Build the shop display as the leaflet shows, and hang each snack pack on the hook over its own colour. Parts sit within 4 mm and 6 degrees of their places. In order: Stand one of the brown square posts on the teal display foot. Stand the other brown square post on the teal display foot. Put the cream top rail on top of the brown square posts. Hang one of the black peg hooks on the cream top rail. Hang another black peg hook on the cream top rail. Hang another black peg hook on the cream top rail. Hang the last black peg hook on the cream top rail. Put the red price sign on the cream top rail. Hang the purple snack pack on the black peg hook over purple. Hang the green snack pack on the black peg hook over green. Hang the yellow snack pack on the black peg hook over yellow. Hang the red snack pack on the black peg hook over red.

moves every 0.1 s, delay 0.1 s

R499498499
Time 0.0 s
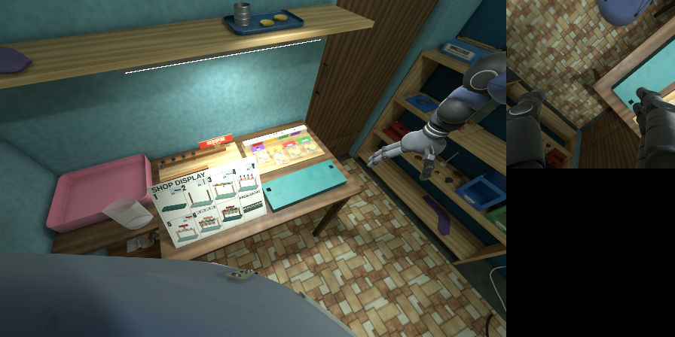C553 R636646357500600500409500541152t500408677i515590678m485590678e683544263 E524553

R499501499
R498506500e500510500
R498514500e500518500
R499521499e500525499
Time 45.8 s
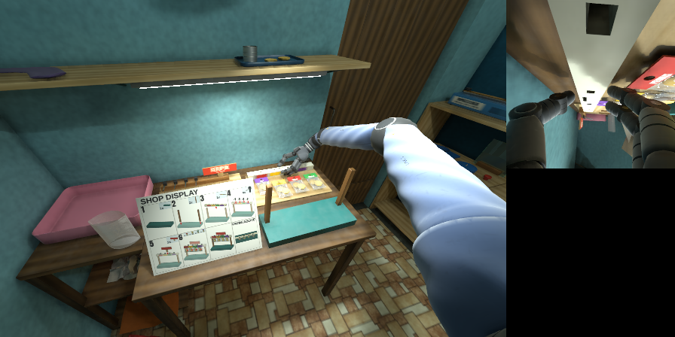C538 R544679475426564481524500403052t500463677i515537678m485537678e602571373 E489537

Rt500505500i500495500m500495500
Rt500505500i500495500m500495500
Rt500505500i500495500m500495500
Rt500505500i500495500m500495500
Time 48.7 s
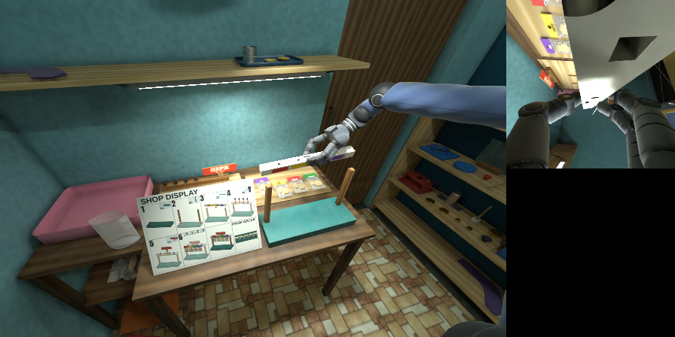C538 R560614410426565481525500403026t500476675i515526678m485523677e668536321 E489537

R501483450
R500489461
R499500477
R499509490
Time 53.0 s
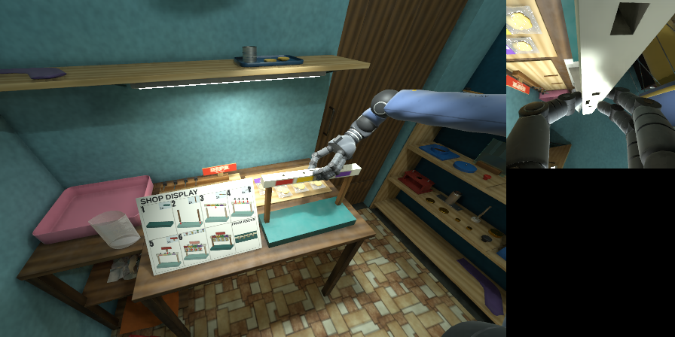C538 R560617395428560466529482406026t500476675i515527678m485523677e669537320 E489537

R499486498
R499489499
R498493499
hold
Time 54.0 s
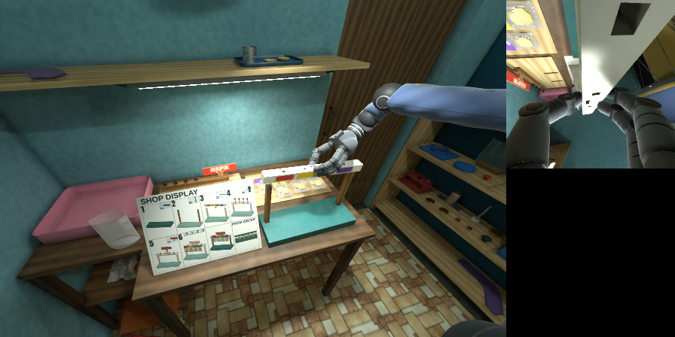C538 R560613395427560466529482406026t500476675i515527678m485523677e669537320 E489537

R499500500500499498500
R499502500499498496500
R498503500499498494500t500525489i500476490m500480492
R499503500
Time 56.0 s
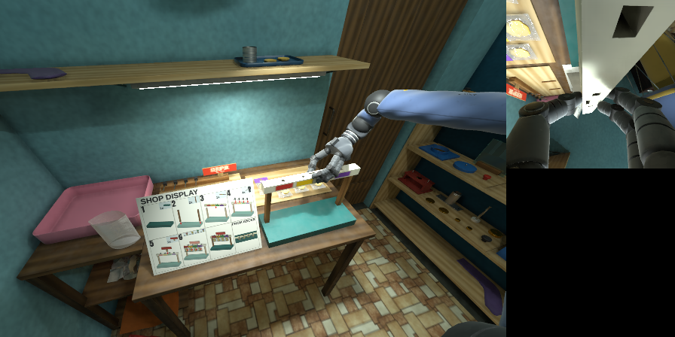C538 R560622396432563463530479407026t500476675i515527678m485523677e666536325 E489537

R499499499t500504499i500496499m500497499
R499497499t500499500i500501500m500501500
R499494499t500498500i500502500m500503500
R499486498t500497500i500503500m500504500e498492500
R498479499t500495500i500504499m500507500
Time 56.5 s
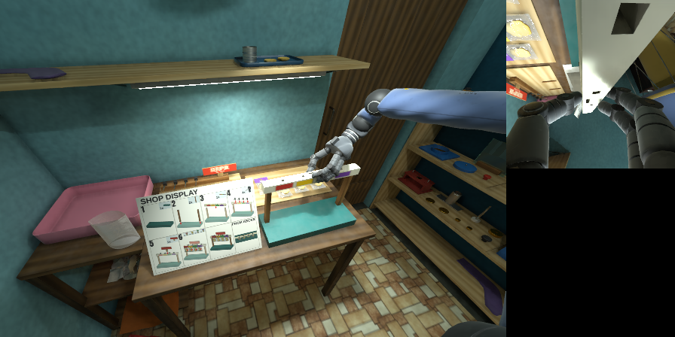C538 R560620395432563463530479407032t500474675i515530679m485526677e666535324 E489537

R493477502t500491500i500506499m500508500
R486480506t500492501i500503500
R474482513
R463484520
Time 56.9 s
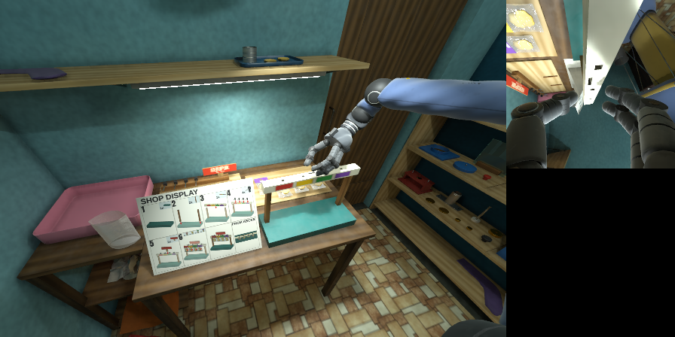C538 R554611399432564464530479407046t500465676i515535678m485533677e662532328 E489537

R454486525500503498500m500501501
R449489527500508497500e479499524
R446493525503512497500
R445496524506516497500
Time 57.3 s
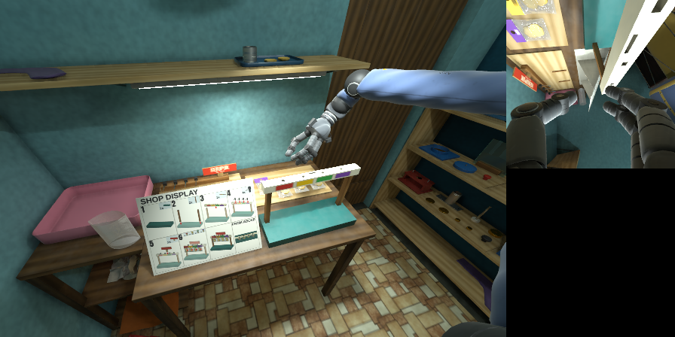C538 R534607410432567470521478405047t500465676i515534678m485534678e653530338 E489537

R446502523508519497500
R446507523509521498500e493514510
R444511521509521499500e491512512
R444513518509521499500e485511516
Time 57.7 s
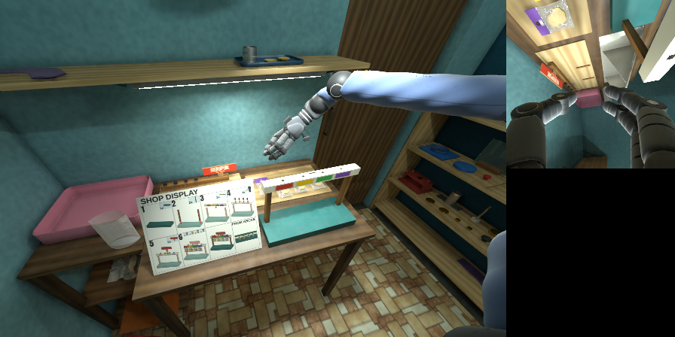C538 R511611422430572496494488401047t500464676i515534678m485534678e648534344 E489537

R442513517509521499500e480511520
R444510516509520500500e475509522
R447505515508517500500e471507524
R452500514507514501500e469503523
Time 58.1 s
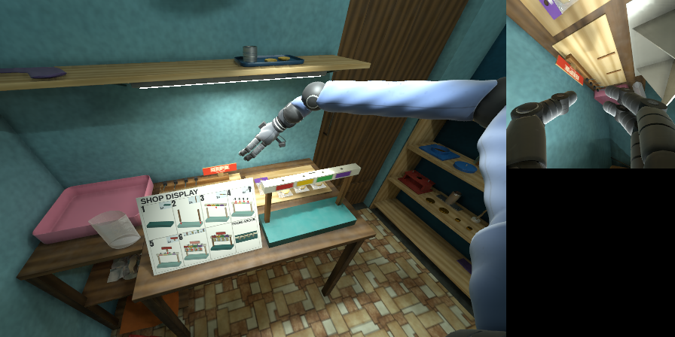C538 R487616430434572522468499405047t500464676i515534678m485534678e636537354 E489537

R463498512504509501500
R475498509
R488498505501502500500
hold
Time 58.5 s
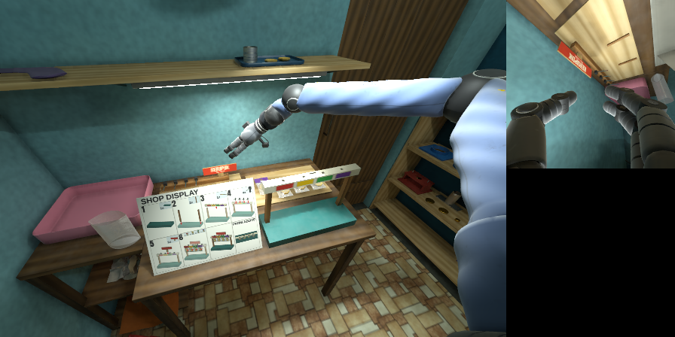C538 R476616434436571529460501408047t500464676i515534678m485534678e627536360 E489537

hold
R499498498
B500501499
B497508491
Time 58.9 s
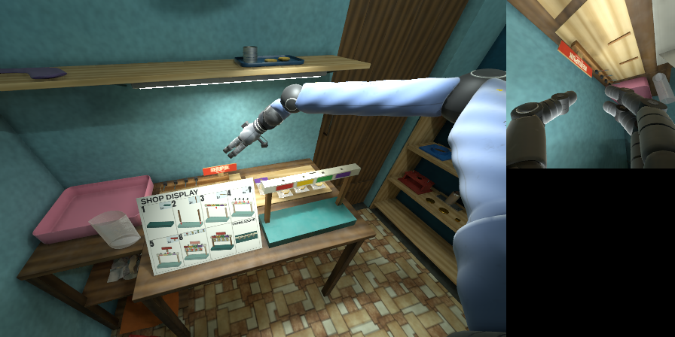C538 R476616434436571530460502409047t500464676i515534678m485534678e627536361 E489537

B492522477
B488536463
B485547453
B484551448
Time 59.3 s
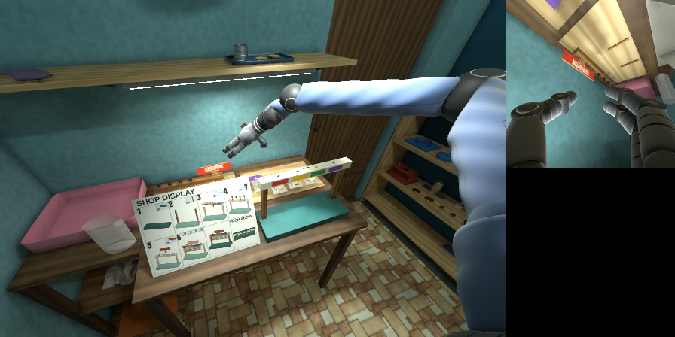C538 R475615433436571530460502408047t500464676i515534678m485534678e625536360 E489537

B484550449
B486541458
B490528471
B495513487
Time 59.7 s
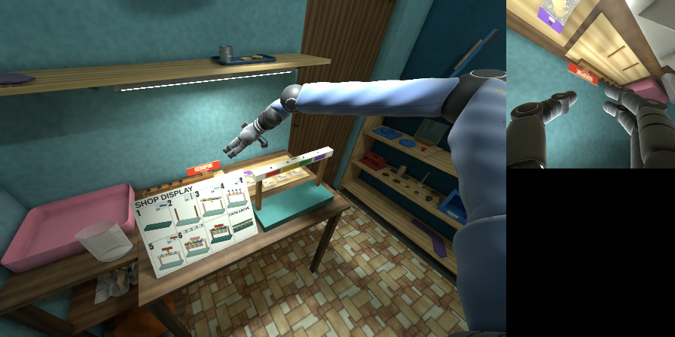C537 R477615435436571530460502409047t500464676i515534678m485534678e629537362 E489537

hold
hold
R498497498500500500500
R496496496
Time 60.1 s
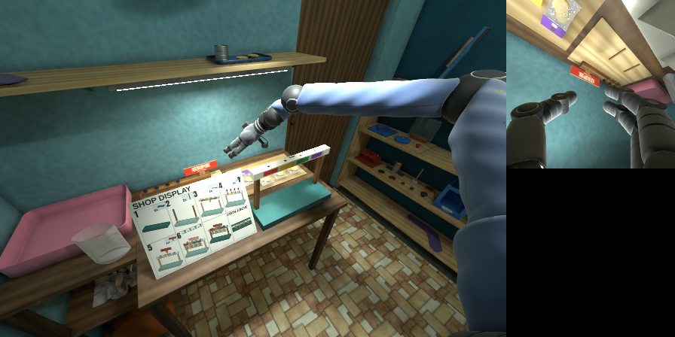C538 R476616435436571529460501409047t500464676i515534678m485534678e627537360 E489537

hold
hold
hold
hold
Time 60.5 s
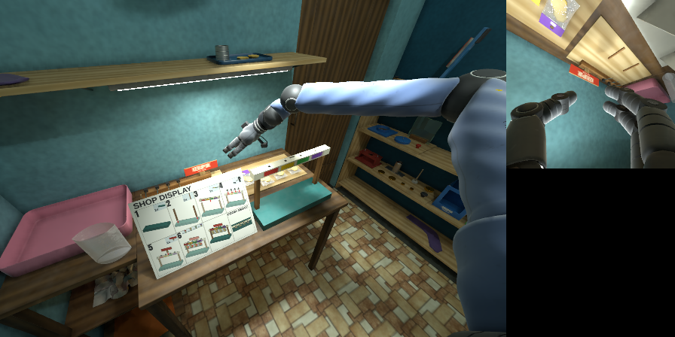C538 R476616434436571530460502409047t500464676i515534678m485534678e627536361 E489537

hold
hold
Re500500501
Re500498501
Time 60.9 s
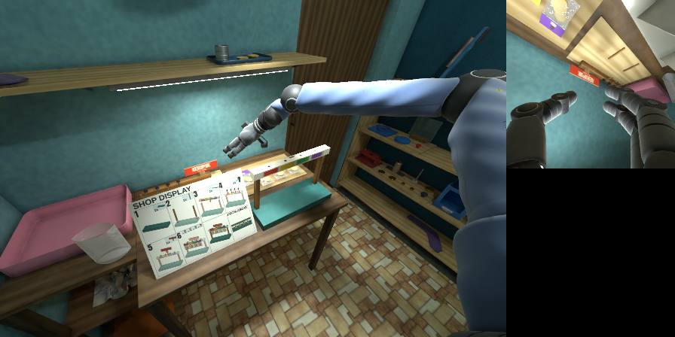C538 R476616434436571529460501409047t500464676i515534678m485534678e627537361 E489537

Re500497501
R499501498e500497502
Re500495502
Re500494502
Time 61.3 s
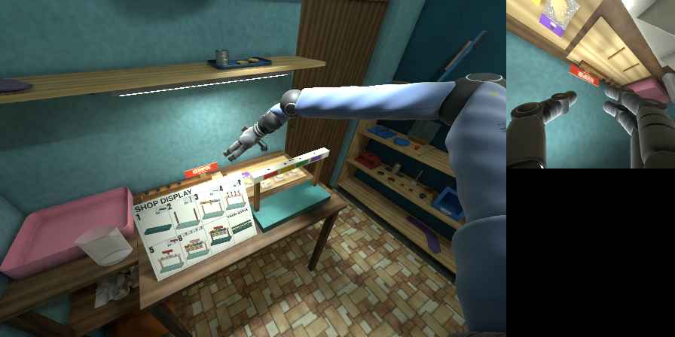C538 R476622434436571529460501409047t500464676i515534678m485534678e627540361 E489537

Re500494502
Re499493502
Re499494502
Re499494502
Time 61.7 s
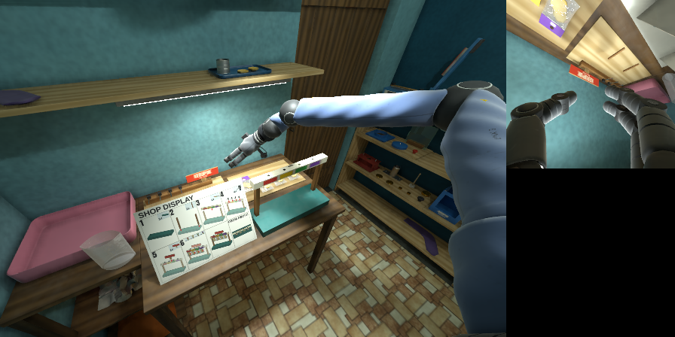C538 R476630434436571529460501408047t500464676i515534678m485534678e626544362 E489537

Re499492502
Re499493502
Re499493502
Re499492502
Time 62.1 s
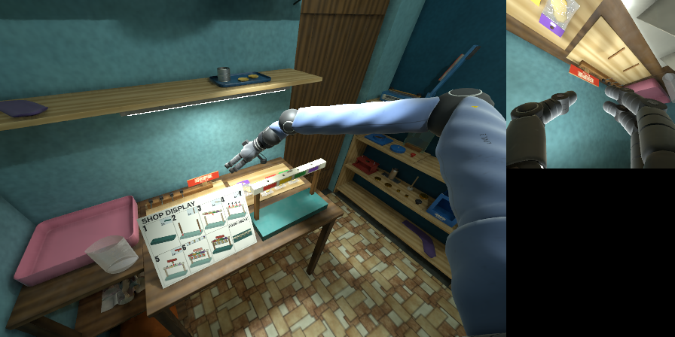C538 R476639434436571529460501409047t500464676i515534678m485534678e626548363 E489537

R499499499e499491502
Re498491502
Re498492502
Re498492502
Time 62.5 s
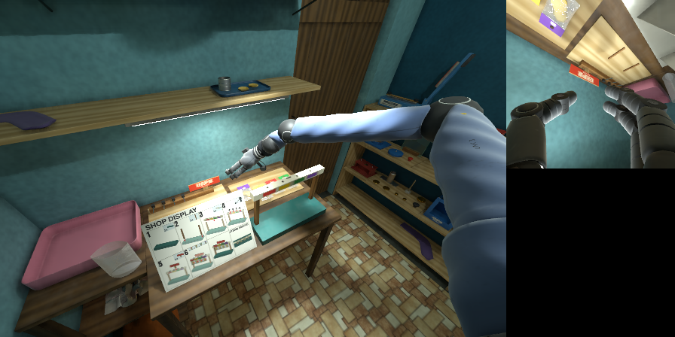C538 R476649434436571529460501408047t500464676i515534678m485534678e624553364 E489537

R500497499e499493501
Re499496501
hold
R499497499e499497501
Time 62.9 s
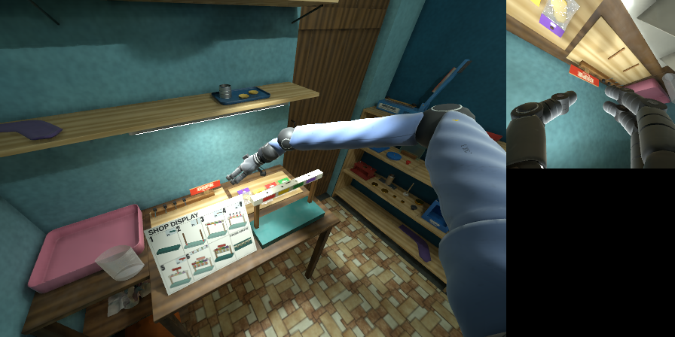C538 R476655434436571529460502409047t500464676i515534678m485534678e624558364 E489537

Re500499501
hold
R499499498
hold
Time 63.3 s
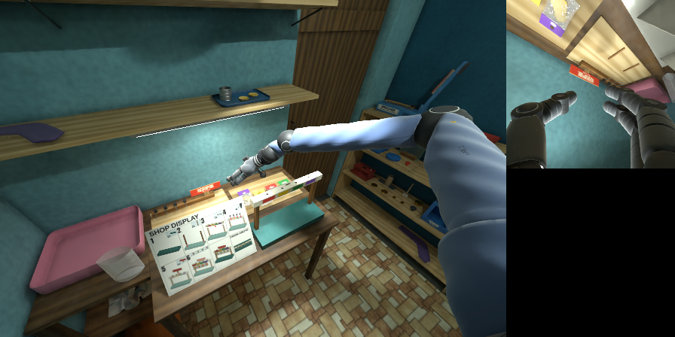C538 R476657434436571530460502409047t500464676i515534678m485534678e624558364 E489537

hold
hold
R488500500498502501500t500507501i500492500m500494500
R475502502495505502500t500510501i500489500e480505511
R459500504491509503500t500505500i500494500m500494500e467505517
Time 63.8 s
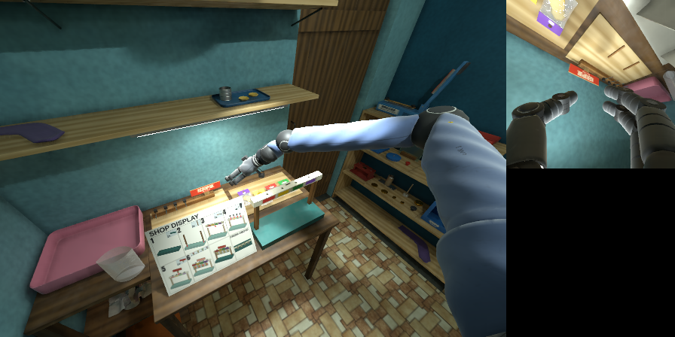C538 R471658435436571529457497410037t500470677i515529678m485530678e619559367 E489537

R449495506488513504500t500505500i500495500m500494500e457508520
R440493505484517505500t500503499i500498499m500498499e450510521
R436494504483520505500t500509497i500494498m500495498e443512521
R436497502485523504500t500503499i500497499m500497499e440514519
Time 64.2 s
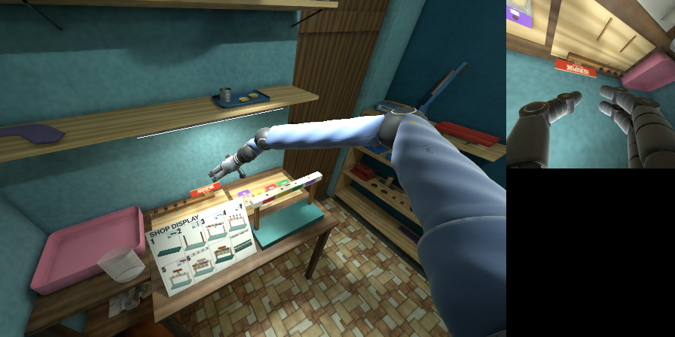C538 R447657437437573528438475425026t500476676i515523677m485525677e599563375 E489537

R435500500489526504500t500507498i500494499m500494499e438515516
R436507499493528504500t500498501i500501501m500501501e435520513
R437515499496528504500t500496501i500503501m500501501e431523510
R440526498501524503500t500495502e428531505
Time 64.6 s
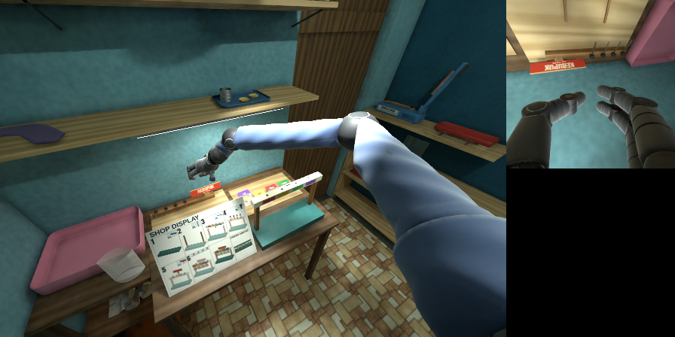C538 R421661438446574540417462458022t500478676i515522678m485523678e571570381 E489537

R443529499506520502500e429533500
R451539499510516500500e434533496
R458546501513512498500e437533492
R468553505513509498500e443537488
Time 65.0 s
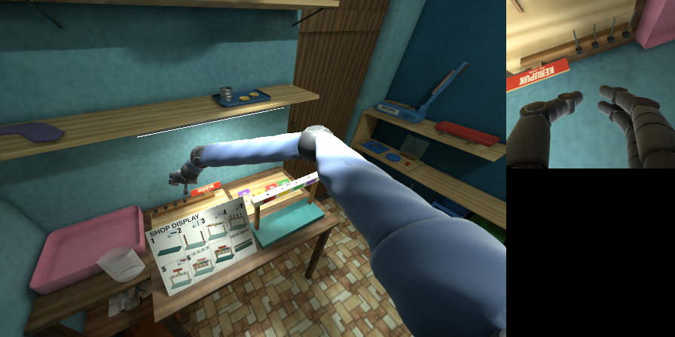C538 R400677439458568559410465475026t500475677i515524678m485524678e544583380 E489537

R477556509511507499500e452537486
R491553514508504499500e469530488
R501544516e483525490
R506532512e492519493
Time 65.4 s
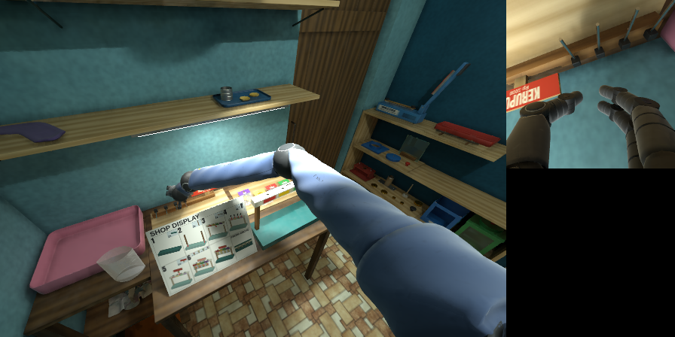C538 R395699445463563569407469478026t500475677i515524678m485524678e530595375 E489537

R505521505502500501500e495514495
R503512501e497508497
R501506500
hold
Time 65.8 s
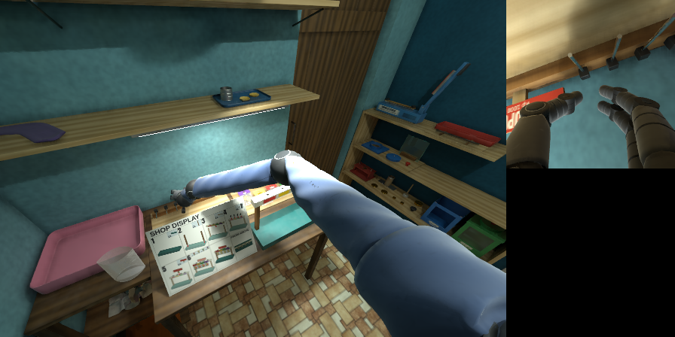C538 R396706447463561570408469478026t500475677i515524678m485524678e528599374 E489537

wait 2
R500499499
R500499499
R501499499
hold
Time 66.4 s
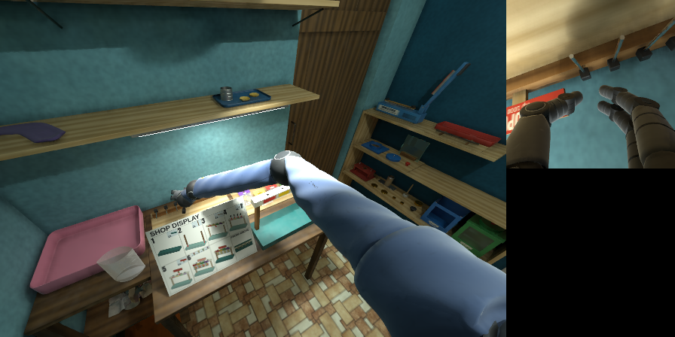C538 R396706447462561570408469478026t500475677i515524678m485524678e529599374 E489537

R500499499
hold
hold
R499507498
R500515497500499499500
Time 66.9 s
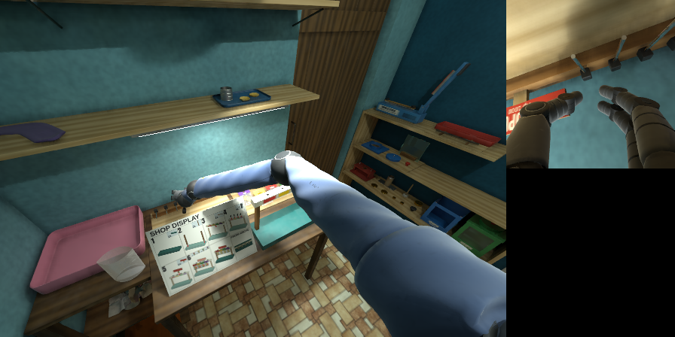C538 R396706447462561570408469478026t500475677i515524678m485524678e528600374 E489537

R500519496
R500517498
R499510498
R499502499500500500500
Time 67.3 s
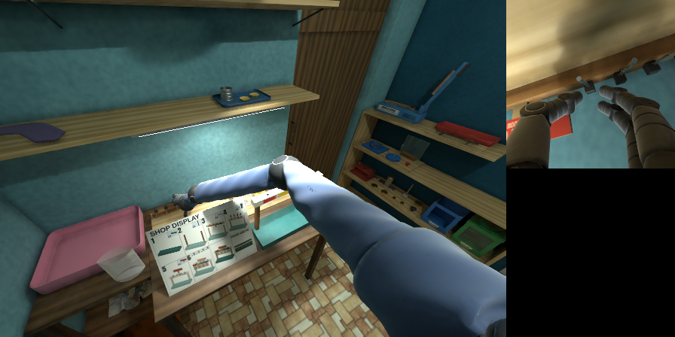C538 R397714446462562569408469477026t500475677i515524678m485524678e527604372 E489537

hold
hold
Rt500505500i500492500m500492500
R499499499500500501500i500490500m500490500
Rt500505500i500495500m500495500
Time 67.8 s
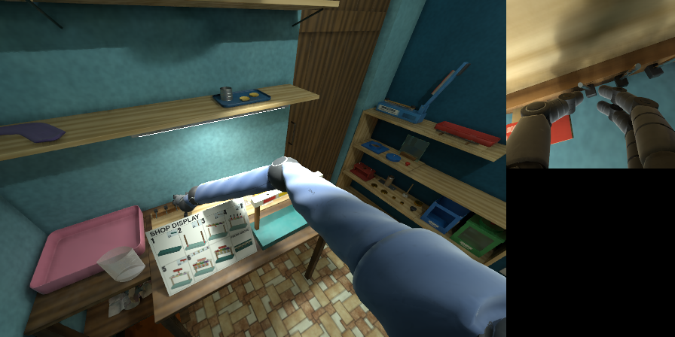C538 R396715446462562569408469477017t500478677i515518678m485518678e527604372 E489537

Rt500505500i500495500m500495500
Rt500503500i500499500m500499500
Rt500503498i500497499m500497499
Rt500506497i500494497m500495498
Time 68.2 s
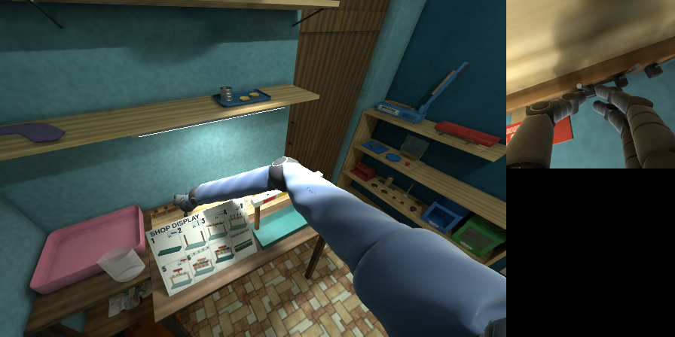C538 R396715446462562569408469477011t500482677i515517678m485515678e527604372 E489537

Rt500508496i500492496m500494497
Ri500492497m500495498
R499498499
Re495500499
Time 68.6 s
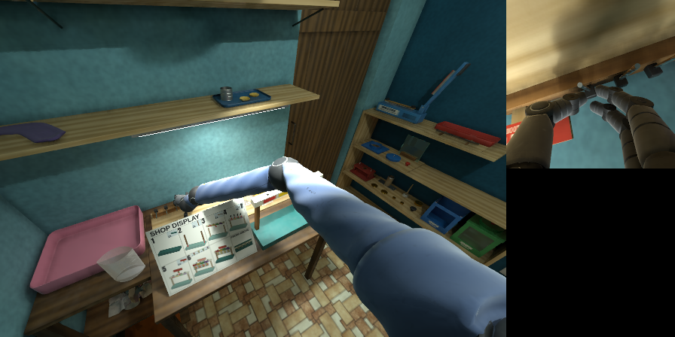C538 R396715446462562569408468477007t500483675i515516678m485509675e527604372 E489537

Ri500491497
Rt500506498
hold
R500494499
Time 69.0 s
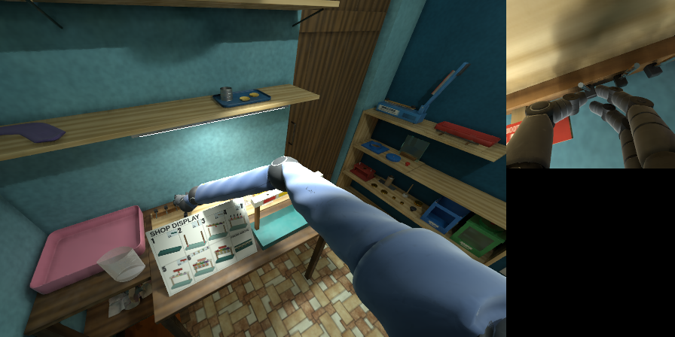C538 R396715446462562569408468477006t500484675i515516678m485508675e527603372 E489537

R500486499
R500479499
R499477498e503489504
R499473496e503486505
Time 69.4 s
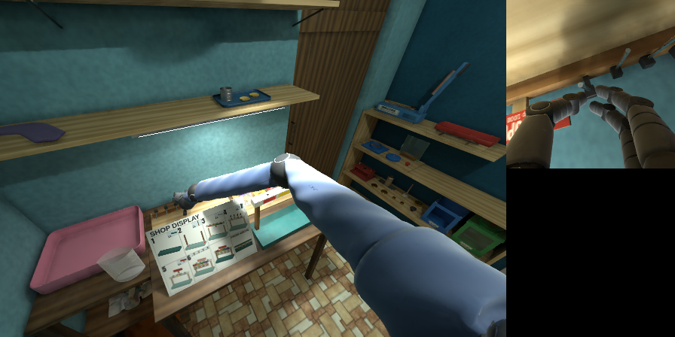C538 R396707446462561569408468477006t500484675i515516678m485508675e529600374 E489537

R499468492e506485506
R500459487501500500500e511483507
R501451479503500501500e516480508
R505445475505500502500e520478508
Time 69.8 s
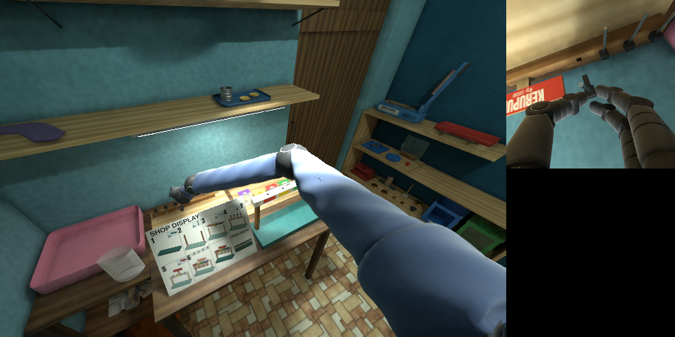C538 R397691441461560570408468476006t500484675i515516678m485508675e535591377 E489537

R510444474506500503500e525477508
R520446478507500504500e531474508
R530450481507500504500e538471508
R541457488508500504500e544470506
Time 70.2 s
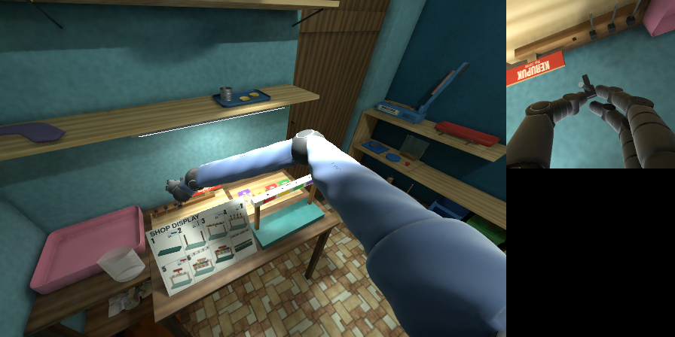C538 R405668432458551575410466473006t500484675i515516678m485508675e549579381 E489537

R549464493508500504500e548467504
R556474497507500504500e550464502
R559480499505500503500e549463499
R562485499504500502500
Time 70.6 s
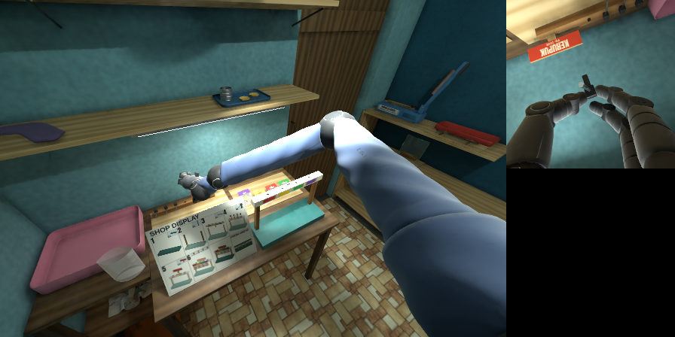C538 R427655431455541580412464470006t500484675i515516678m485508675e569564382 E489537

R562488498e550469493
R563491496500501500500e552475490
R562491494498501499500e557481486
R562492492496500498500e561485482
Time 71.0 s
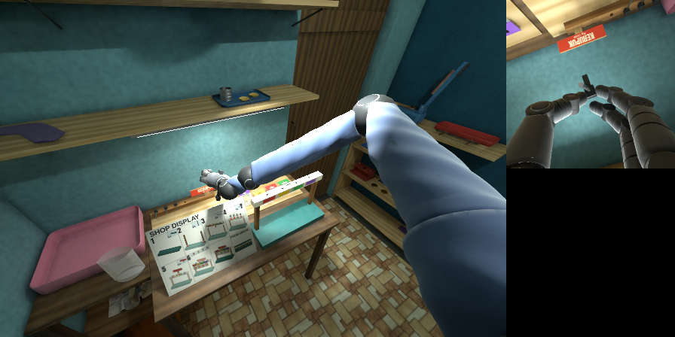C538 R454651429456540580412463470006t500484675i515516678m485508675e591553378 E489537

R562492490495500497500e560482479
R561492487493500496500e558480476
R560493484492500495500e557482473
R560491481492500495500e558483469
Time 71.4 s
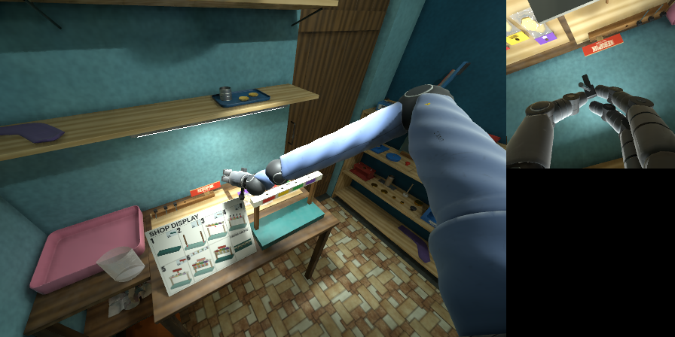C538 R480648424458549576410465472006t500484675i515516678m485508675e616545368 E489537

R558492478492501495500e555484467
R557492475492501495500e552484465
R555492472493500496500i500490496e551487462
R548494472495500497500e552502460
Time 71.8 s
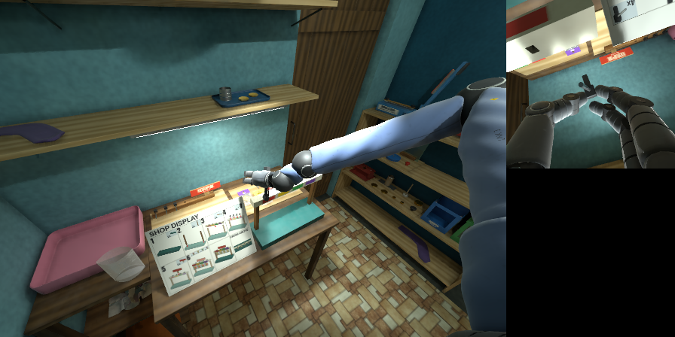C538 R504645414461559571408468476006t500484675i515516678m485508675e638539353 E489537

R539497474e551523460
R526502481498500499500e540529467
R513508490e523526481
R504509496e511517491
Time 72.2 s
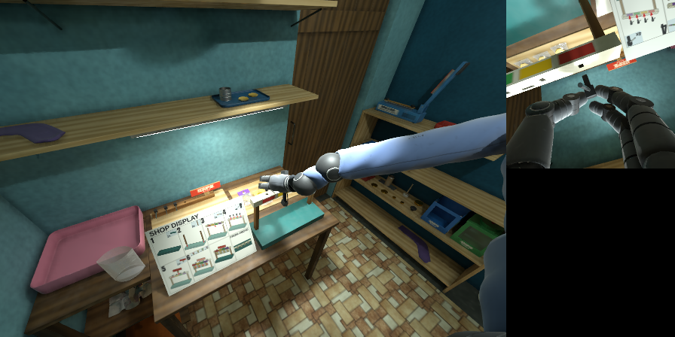C538 R516646407461561569408468477006t500484675i515516678m485508675e653548341 E489537

R500506498e506511496
R499502498
hold
hold
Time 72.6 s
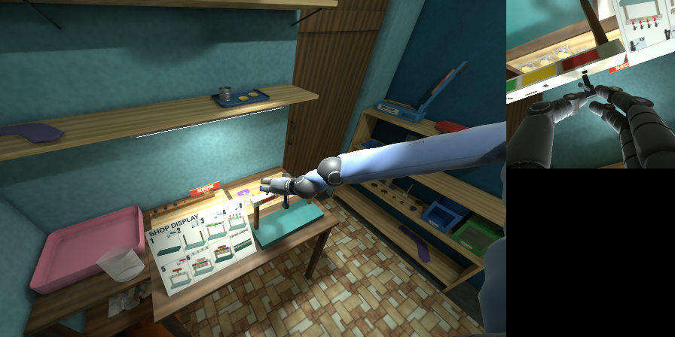C538 R517648406462562569408469477006t500484675i515516678m485508675e655550340 E489537

hold
hold
hold
hold
hold
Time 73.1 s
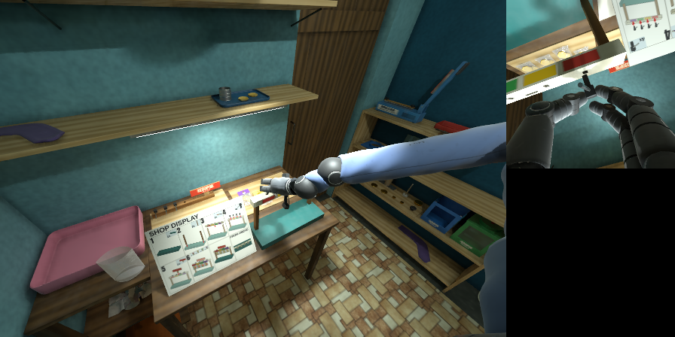C538 R517648406462562569408469477006t500484675i515516678m485508675e654550340 E489537

R499498498
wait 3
R498500499499500501500
R498502500498498504500
R499502500498497505500
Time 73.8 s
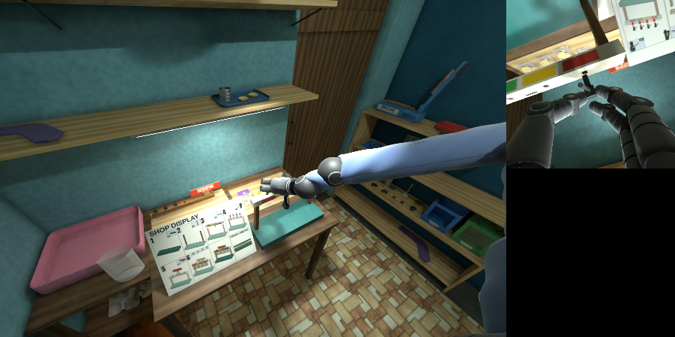C538 R516649406461562568408467477006t500484675i515516678m485508675e656551339 E489537

R501502499t500505499i500489496
R500502499
R498503499
R498503499
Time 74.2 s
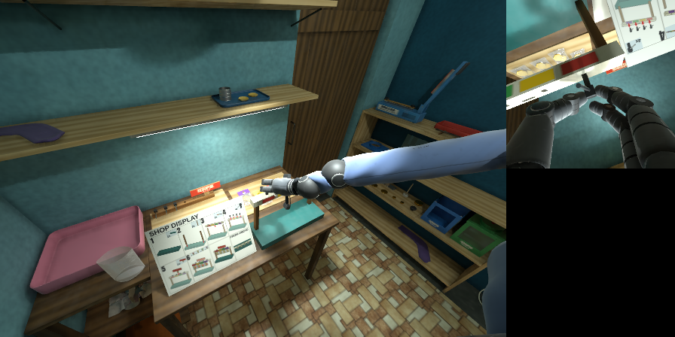C538 R516650407457561566410463475006t500483676i515515677m485508675e657553338 E489537

R499504499
R500498499
hold
hold
